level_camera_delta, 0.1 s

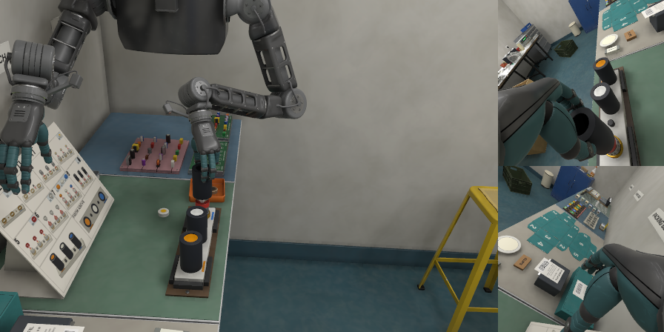R -403 463 775, 0 100 0, -3 0 -100, 96, tips 15 -12 123, 21 106 124, 4 106 125, -13 107 122. L -99 627 1089, -1 100 0, -44 -1 90, 49, tips 15 -13 124, 24 -77 125, 6 -76 125, -10 -43 56. Base. Camera 1626, 2 48 87, 100 -5 0

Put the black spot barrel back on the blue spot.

R500500500 L500518500500500500485t501481498i499510499m500510498r500500500
